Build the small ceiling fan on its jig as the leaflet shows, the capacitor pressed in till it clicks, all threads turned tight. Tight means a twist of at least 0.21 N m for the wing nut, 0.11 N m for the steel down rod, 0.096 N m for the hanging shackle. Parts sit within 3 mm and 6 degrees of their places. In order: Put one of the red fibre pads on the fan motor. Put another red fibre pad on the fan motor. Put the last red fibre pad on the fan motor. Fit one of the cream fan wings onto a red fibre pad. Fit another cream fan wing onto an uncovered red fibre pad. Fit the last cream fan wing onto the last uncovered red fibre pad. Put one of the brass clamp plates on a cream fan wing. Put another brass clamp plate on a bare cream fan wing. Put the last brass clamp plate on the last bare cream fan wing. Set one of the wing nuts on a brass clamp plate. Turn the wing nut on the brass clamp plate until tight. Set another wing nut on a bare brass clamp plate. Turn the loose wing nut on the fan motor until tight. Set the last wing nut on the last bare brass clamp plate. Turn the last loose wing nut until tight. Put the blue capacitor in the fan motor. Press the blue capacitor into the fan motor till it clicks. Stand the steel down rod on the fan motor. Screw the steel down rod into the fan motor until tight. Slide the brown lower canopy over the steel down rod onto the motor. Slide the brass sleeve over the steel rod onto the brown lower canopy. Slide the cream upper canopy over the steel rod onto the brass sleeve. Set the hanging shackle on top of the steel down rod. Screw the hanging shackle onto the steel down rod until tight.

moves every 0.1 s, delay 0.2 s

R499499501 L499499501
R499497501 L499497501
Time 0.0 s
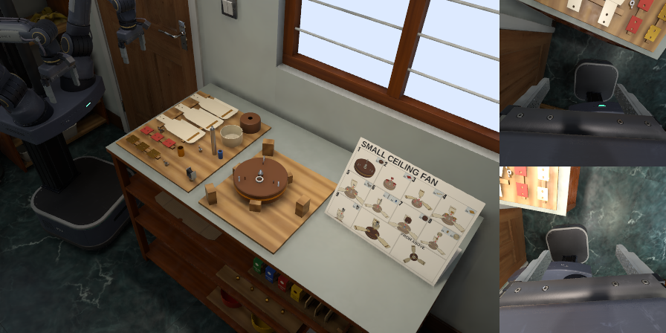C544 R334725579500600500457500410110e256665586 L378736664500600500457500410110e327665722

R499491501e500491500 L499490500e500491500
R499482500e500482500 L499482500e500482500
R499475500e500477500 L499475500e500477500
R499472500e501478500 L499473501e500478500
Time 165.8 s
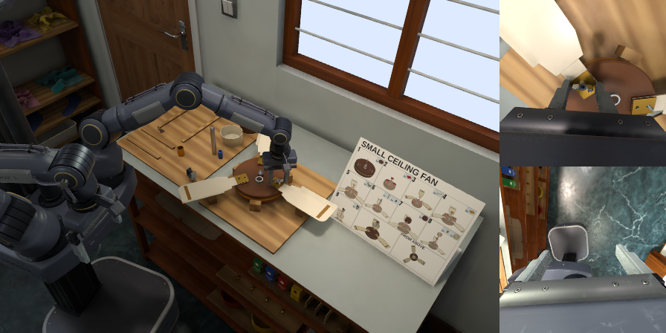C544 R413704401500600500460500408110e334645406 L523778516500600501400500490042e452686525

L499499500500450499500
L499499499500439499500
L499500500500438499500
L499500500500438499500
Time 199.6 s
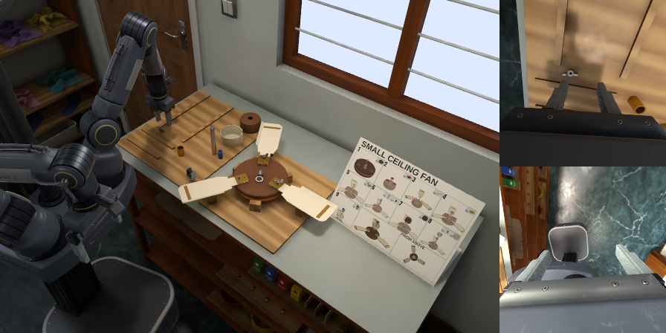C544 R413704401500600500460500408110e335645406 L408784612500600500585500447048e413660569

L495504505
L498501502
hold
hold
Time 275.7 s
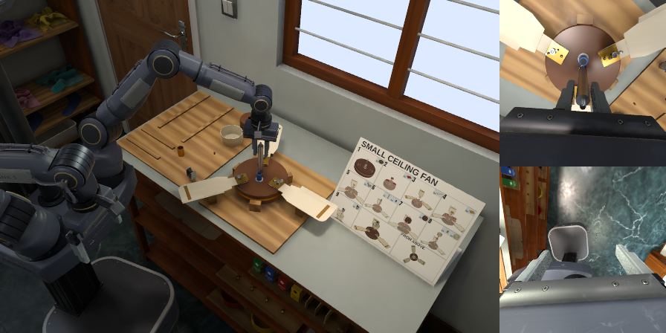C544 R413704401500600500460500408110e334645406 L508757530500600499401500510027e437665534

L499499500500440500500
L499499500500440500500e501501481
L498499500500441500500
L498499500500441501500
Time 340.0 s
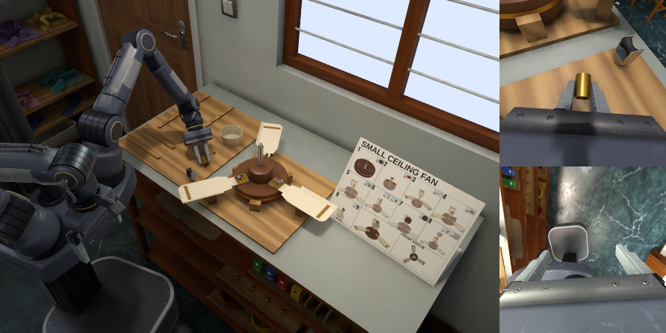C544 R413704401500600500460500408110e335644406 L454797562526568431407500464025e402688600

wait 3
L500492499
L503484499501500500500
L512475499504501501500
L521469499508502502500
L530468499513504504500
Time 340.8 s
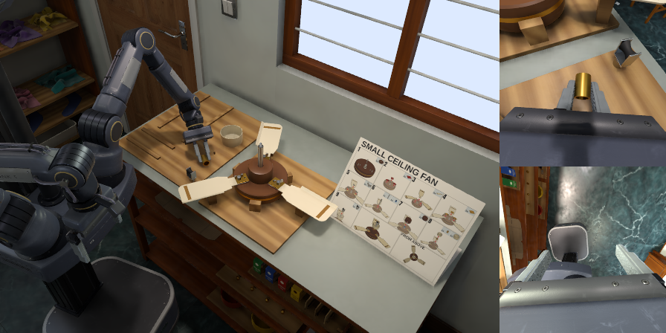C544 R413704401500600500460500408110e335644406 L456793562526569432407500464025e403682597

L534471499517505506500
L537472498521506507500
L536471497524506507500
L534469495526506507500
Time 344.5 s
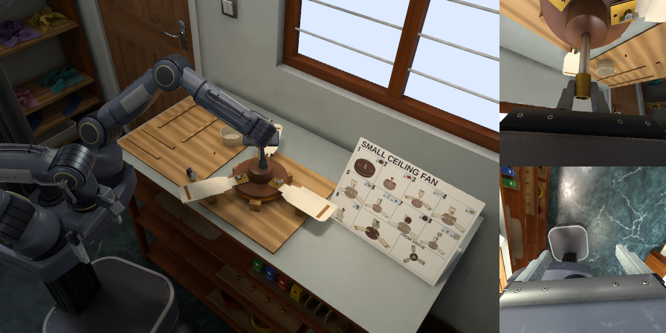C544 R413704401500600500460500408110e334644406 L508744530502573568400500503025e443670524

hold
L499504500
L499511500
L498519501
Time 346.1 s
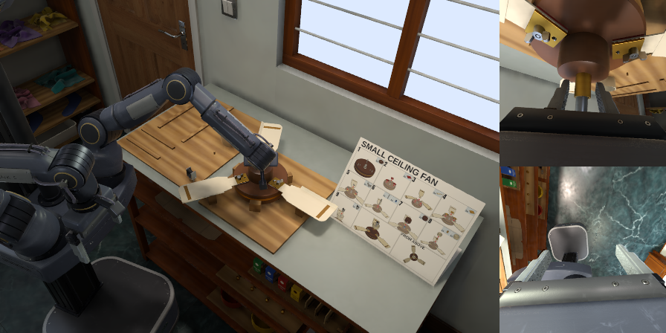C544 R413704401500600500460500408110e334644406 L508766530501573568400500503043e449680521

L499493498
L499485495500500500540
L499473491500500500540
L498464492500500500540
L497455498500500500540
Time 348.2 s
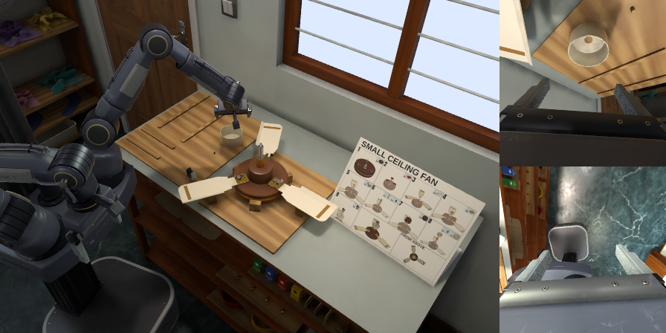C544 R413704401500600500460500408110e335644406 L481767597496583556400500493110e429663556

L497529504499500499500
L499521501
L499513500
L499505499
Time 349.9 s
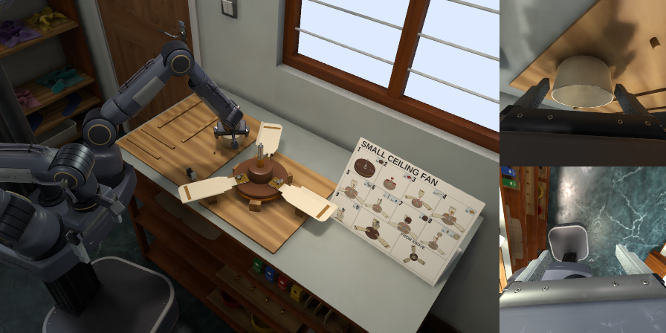C544 R413704401500600500460500408110e335644406 L480793598496583555400500493110e442678557

L499499500500500500460
L499499500500500500490
L499499500500500500490
L499499499500500500490
hold
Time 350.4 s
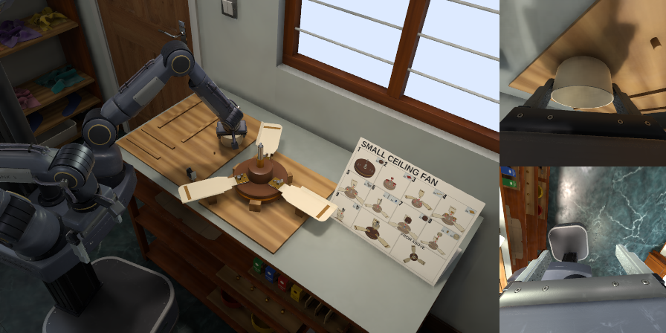C544 R413704401500600500460500408110e335644406 L480793598496583555400500493091e442678557

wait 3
L499492500
L499483500
L499472500
L499462500e480478504
L499451499
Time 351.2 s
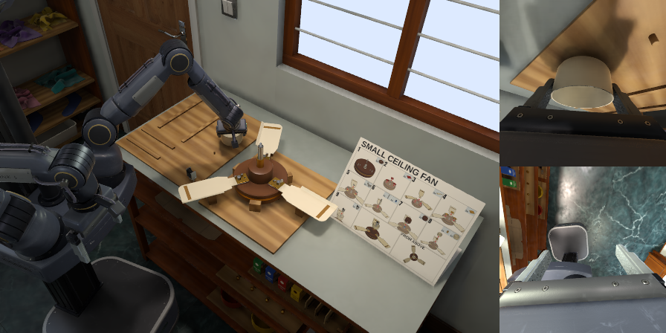C544 R413704401500600500460500408110e335644406 L480789599496583555400500493091e438674557

L499444498
L502440495
L506441489
L514450478
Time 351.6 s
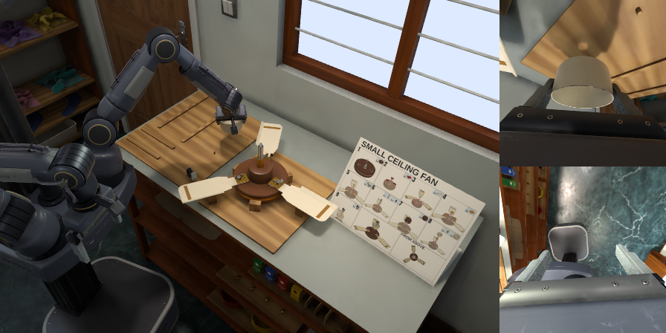C544 R413704401500600500460500408110e335644406 L481765598496584555400500493091e426662557

L522460466
L526470457
L527477452
L526480450
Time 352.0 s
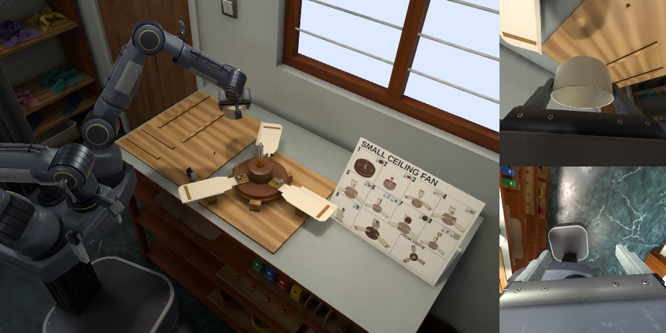C544 R413704401500600500460500408110e335644406 L487749587496584555400500493091e424658553

L525480447
L521480448
L519480447
L516480446
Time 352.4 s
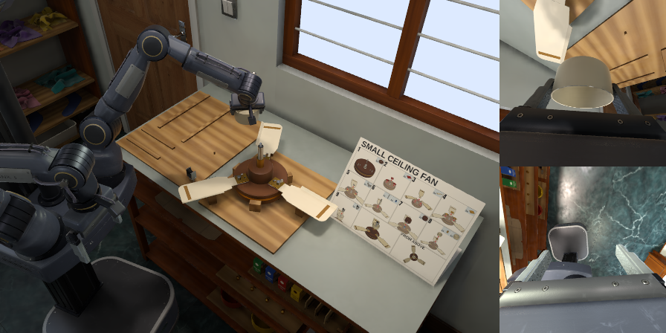C544 R413704401500600500460500408110e335644406 L498740566496583555400500493091e430660544

L513481447
L510484451
L508489457
L505499468
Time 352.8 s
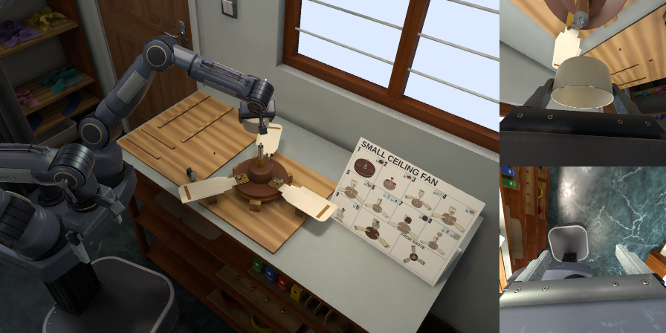C544 R413704401500600500460500408110e334644406 L505732543496583555400500493091e436664534

L503508478
L501512489
L500511497
L499507500
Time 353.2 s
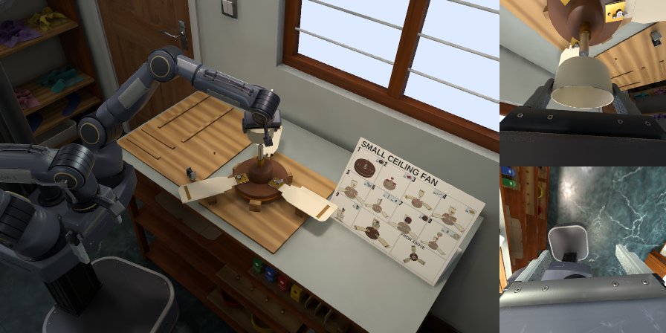C544 R413704401500600500460500408110e334644406 L508734531496583555400500493091e440667528

hold
hold
hold
L499500501
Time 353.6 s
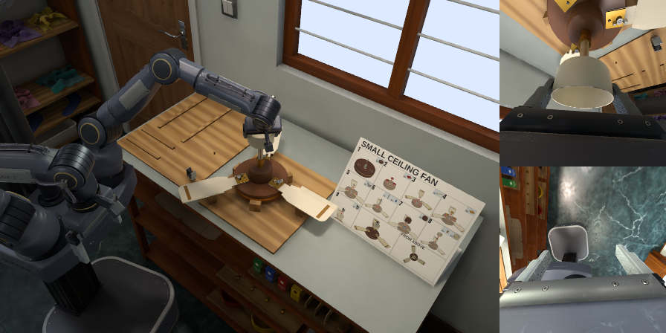C544 R413704401500600500460500408110e334644406 L508736531496583555400500493091e440667528

L499502501
L499504501
L499505500501500499500
L499505500
L499505500
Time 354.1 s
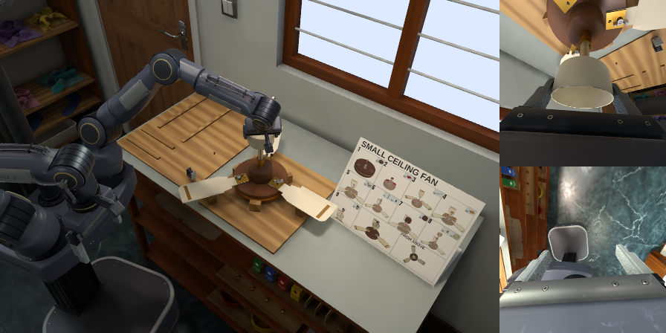C544 R413704401500600500460500408110e334644406 L508738531496583556400500493091e440668528

L499505501
L499506500
L498506500
L498505500
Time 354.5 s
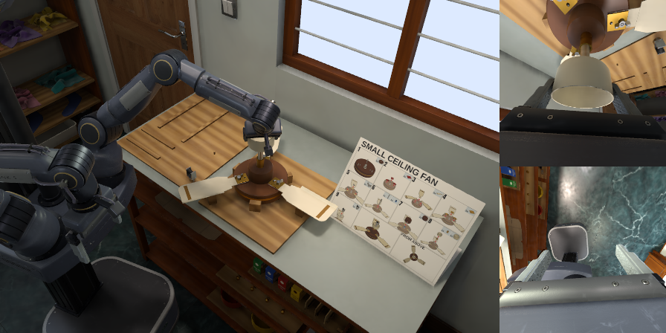C544 R413704401500600500460500408110e334644406 L508740531497583556400501493091e441668528

L499505500
L499505500
L499504500
hold
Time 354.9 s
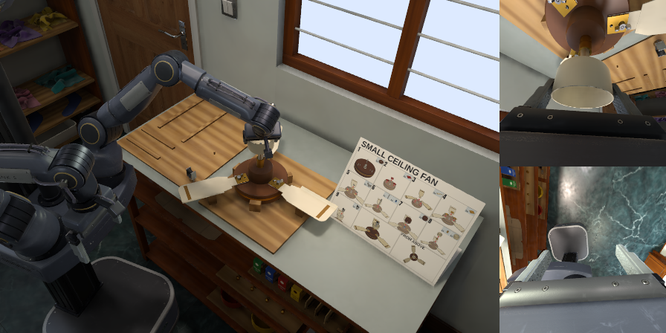C544 R413704401500600500460500408110e334644406 L508743531496583556400500493091e441669528

hold
hold
L499503500e504504503
L499508500
L499515501
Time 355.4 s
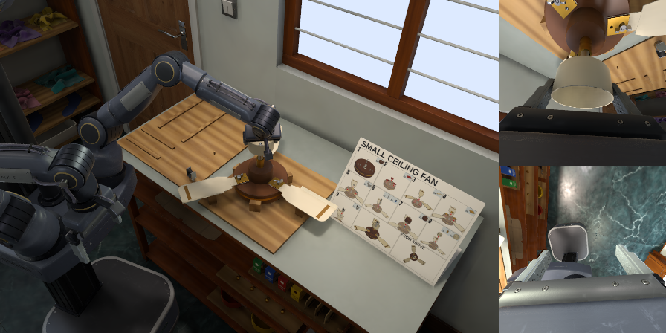C544 R413704401500600500460500408110e334644406 L508743531497583556400500493091e442669528

L499519501
L499518500500500501500
L499516500
L499511500
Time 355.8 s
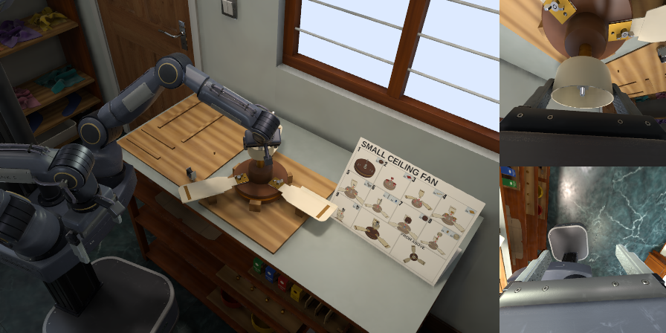C544 R413704401500600500460500408110e334644406 L508752531496583556400499493091e444672528

L498507500500500500519
hold
L499500500
hold
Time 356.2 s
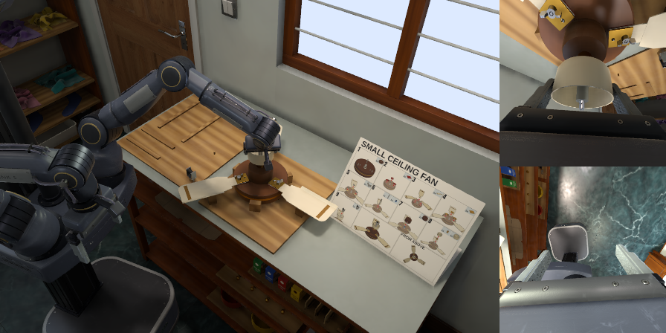C544 R413704401500600500460500408110e334644406 L508754531496583556400499493091e445674528

hold
hold
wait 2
L499492498
L499483495500500499460
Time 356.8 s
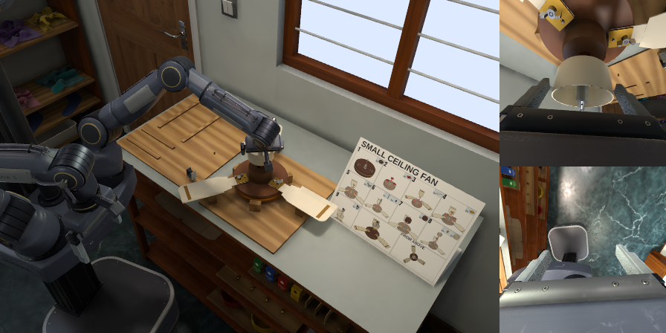C544 R413704401500600500460500408110e334644406 L508754531495583556400499493110e445674528

L499471493500500499460
L498461493500499500460
L490455497499497500500
L479458502498493500460
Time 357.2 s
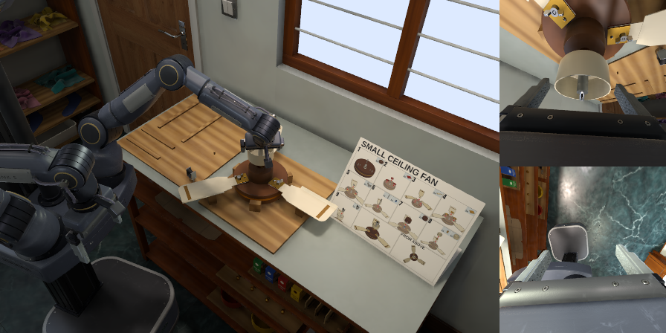C544 R413704401500600500460500408110e334644406 L508746529496583556400500493106e442670527

L464481508495482499466
L454505510493472498500
L454520510492467497500
L459522508492466497500
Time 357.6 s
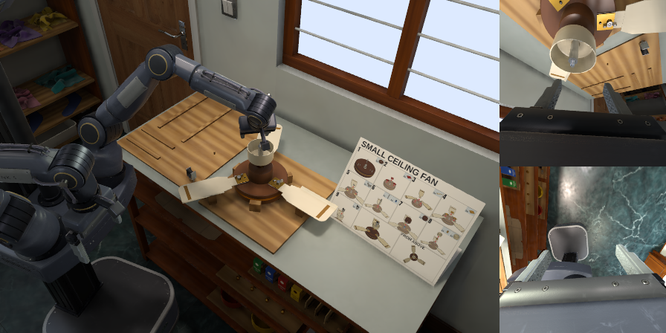C544 R413704401500600500460500408110e334644406 L497734530488586550403500475070e435662533

L464521506492466496500
L466520506493467495500
L468519505493467493500
L470518505494467493500
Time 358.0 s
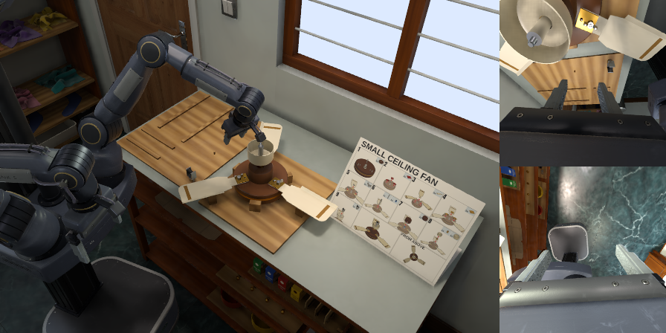C544 R413704401500600500460500408110e335644406 L481743533473592530426500433050e428658541

L471518505495466492500
L472518505497466492500
L471517505497466491500
L472517506498468491500
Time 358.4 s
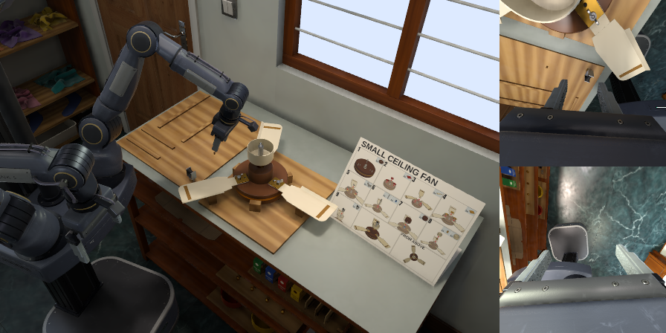C544 R413704401500600500460500408110e335644406 L468752535475596508472500404050e419653547

L472518507500467491500
L472519508501467492500
L471522508501467492500
L472525509502468492500
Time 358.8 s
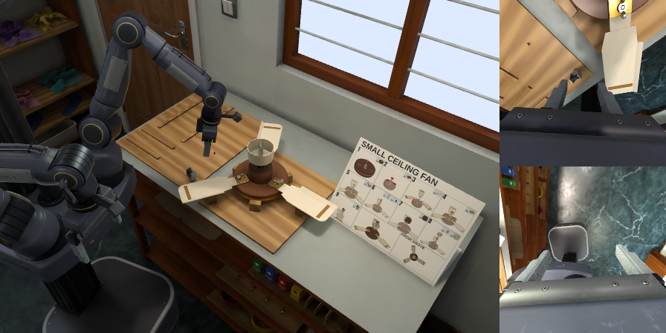C544 R413704401500600500460500408110e335644406 L456760538486599497519500402050e408648550

L473529509504470493500
L477530508504475494500
L484530505503482496500
L490529503502488497500
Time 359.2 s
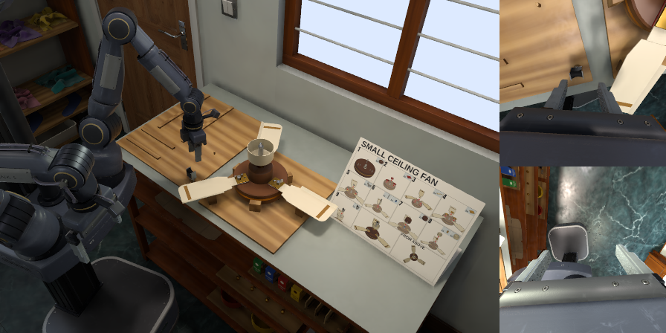C544 R413704401500600500460500408110e335644406 L446771541497600498555500416050e406647551

L496522501
L498514500500498499500
L499507501
L499502501500500500500
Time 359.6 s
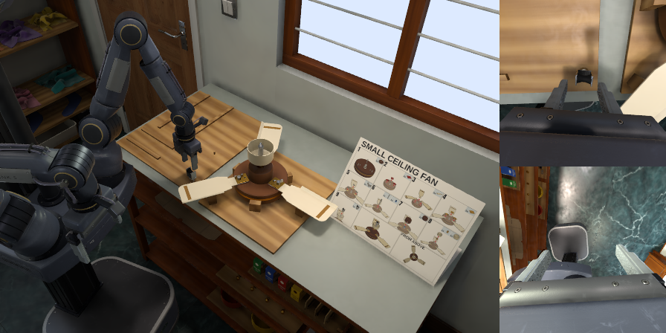C544 R413704401500600500460500408110e335644406 L443782542501600500567499426050e414651548

hold
hold
L499505498500501500500
L499511497
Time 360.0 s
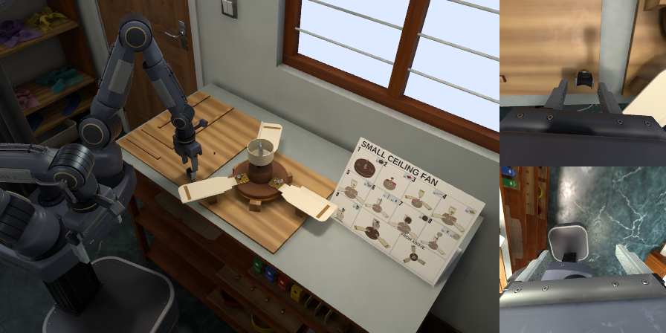C544 R413704401500600500460500408110e335644406 L443783542501600500567499426050e415651548

L499517498500501501500
L500518499
L499516499500501500500
L499510500500501500460
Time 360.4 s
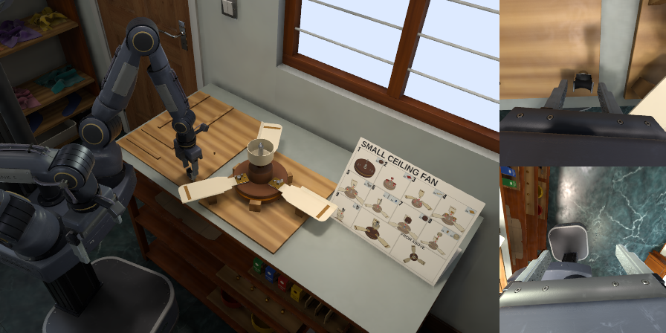C544 R413704401500600500460500408110e335644406 L443790541499600500566500425050e423655546

L498505500500500500460
L499502500500500500460
hold
L499500500500500500460
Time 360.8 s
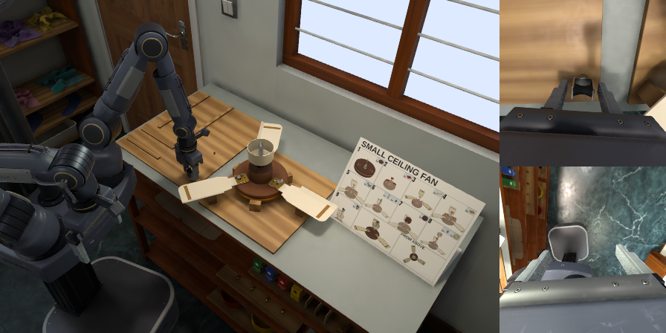C544 R413704401500600500460500408110e335644406 L443792541499600500566500425039e426657545

L499499500500500499466
hold
L499499500500500500500
hold
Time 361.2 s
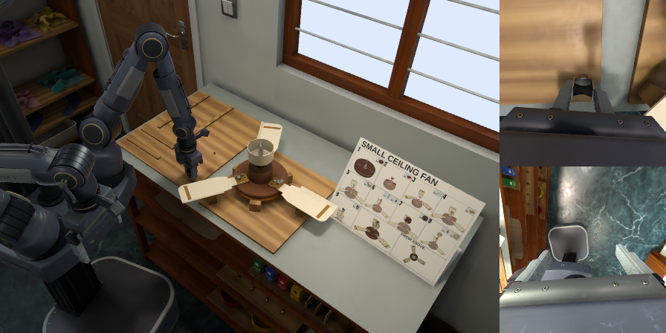C544 R413704401500600500460500408110e335644406 L443792541500600500566500425034e426657545

hold
L499492500
L500483500
L500470499
L501460497500499500500
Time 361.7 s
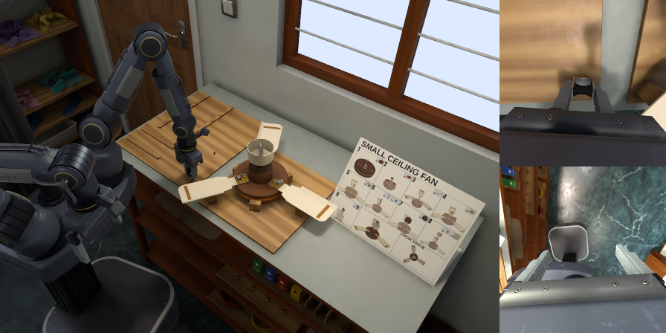C544 R413704401500600500460500408110e335644406 L443789541500600500566500425033e423655546

L506450490500495500500
L513448482500491500500
L522452470500487500500
L530461461500484500500
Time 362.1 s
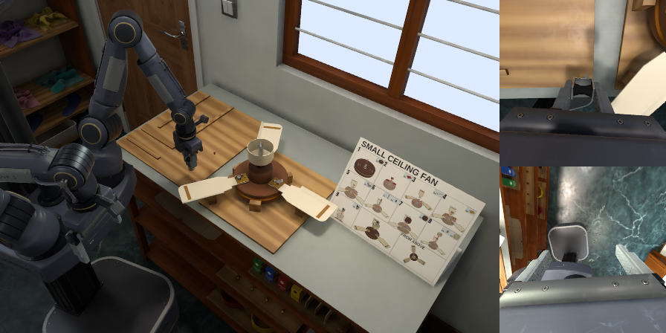C544 R413704401500600500460500408110e335644406 L447767536500600500572500431033e404646549

L536469460500483500500
L542469462500481500500e518503487
L544469471500481500500
L548467479500480499500
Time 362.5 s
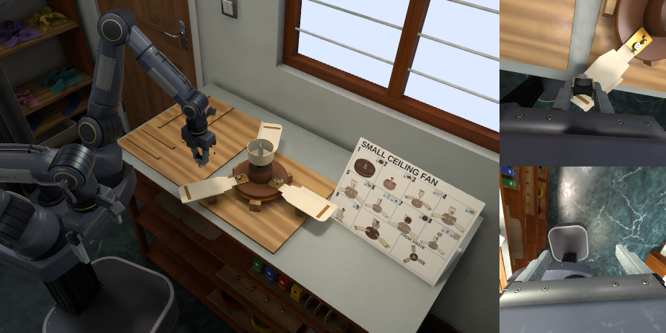C544 R413704401500600500460500408110e335644406 L461755521499600500586501448033e406646545

L551466490500480499500
L553466501500481499500
L552469512500483499500
L550471520500484499500
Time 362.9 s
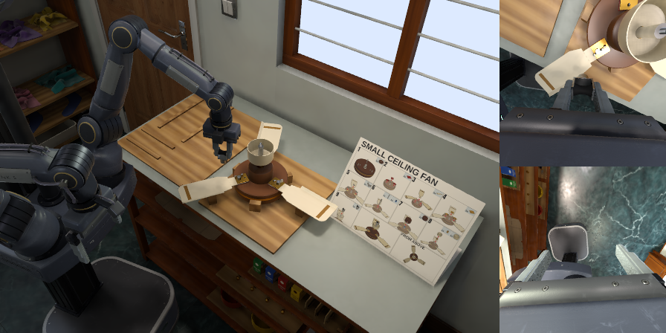C544 R413704401500600500460500408110e335644406 L485740517499600500597501478033e415649538

L546475524500486499500
L540480524500489499500
L531492521500493499500
L522503515
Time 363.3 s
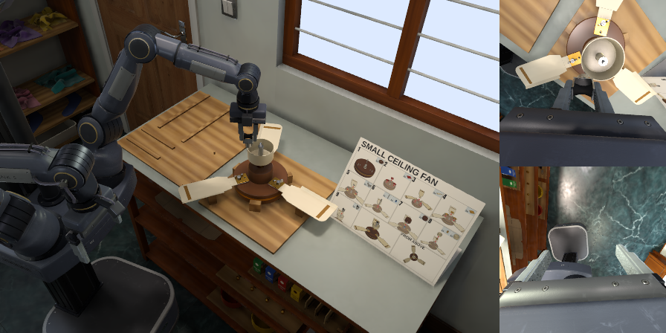C544 R413704401500600500460500408110e334644406 L502731525499600500600501495033e426655535

L512509509500499500500
L503509503
L499506500
hold
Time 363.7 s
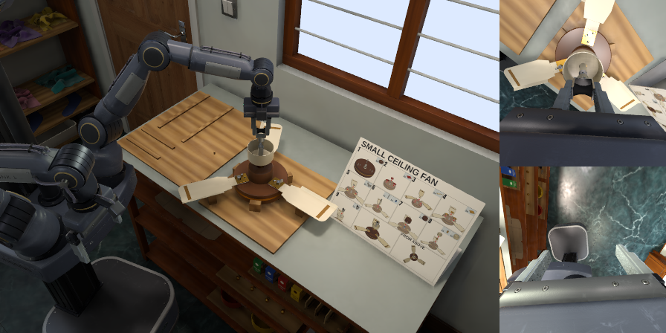C544 R413704401500600500460500408110e334644406 L508735529499600500600501498033e432659535

L499499500
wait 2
L499501500
L499503499499500499500
L499505499
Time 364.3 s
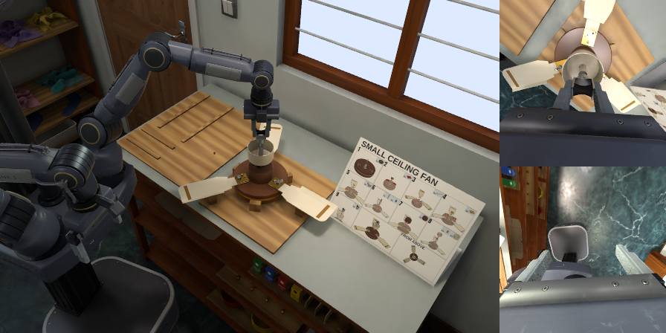C544 R413704401500600500460500408110e334644406 L508736529500600500600500498033e432659535

L499504500
L498505500
L498506500
L499508500
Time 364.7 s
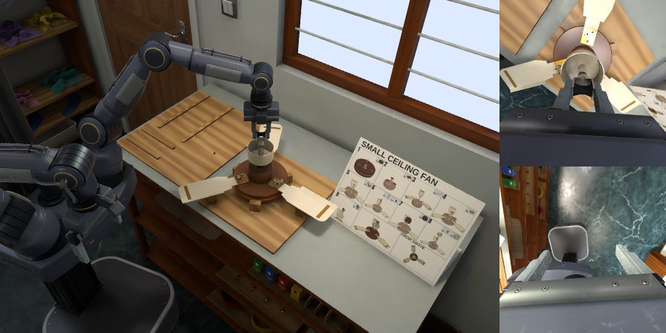C544 R413704401500600500460500408110e334644406 L508737529501600499600499498034e432659535

L499499500500500500500
hold
hold
hold
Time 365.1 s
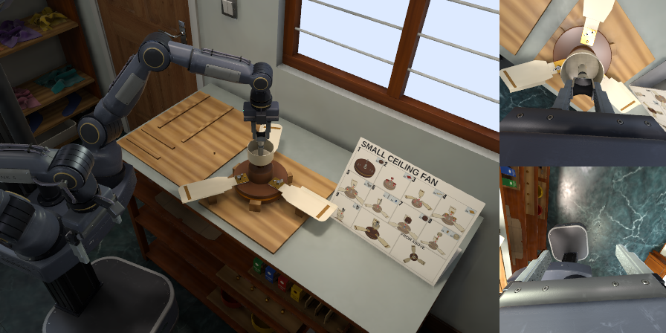C544 R413705401500600500460500408110e335644406 L508737529501600499600499498034e432659535

hold
hold
L498496501500500502500
L498493501
L499493501
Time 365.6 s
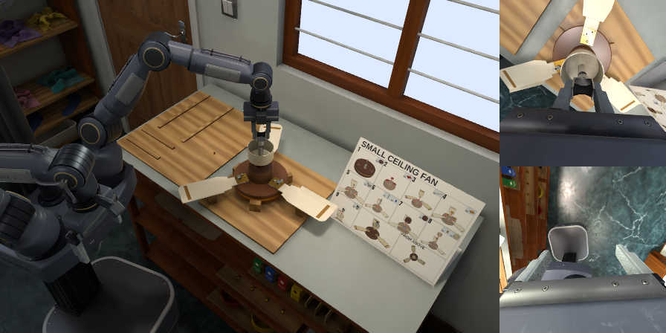C544 R413704401500600500460500408110e334644406 L508737529501600499600499498033e432659535

hold
hold
hold
L499500499
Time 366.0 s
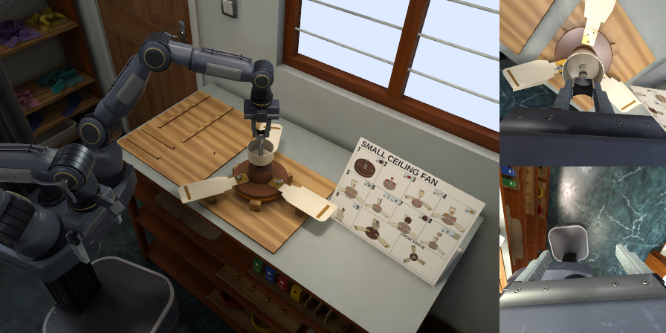C544 R413704401500600500460500408110e334644406 L508735529499600499600501498033e432660535

L499502499
L498504499
L498505500
L499505500
L499505500
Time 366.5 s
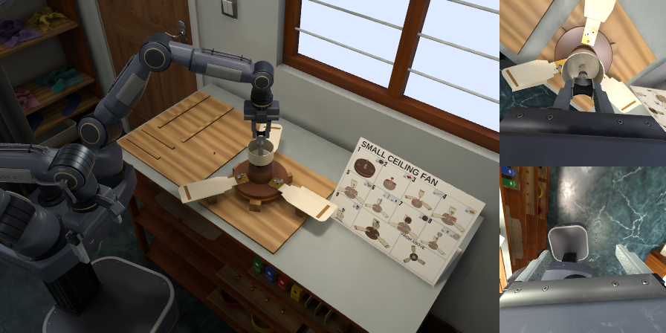C544 R413704401500600500460500408110e334644406 L508737529499600499600501498033e432660535

L499507500
L500499500
L499499500
hold
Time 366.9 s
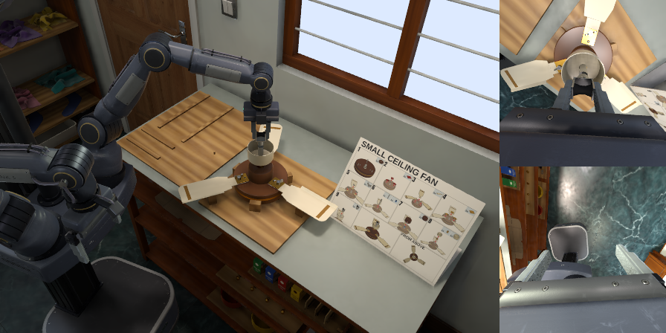C544 R413704401500600500460500408110e335644406 L508737529500600499600500498033e432660535

hold
hold
hold
hold
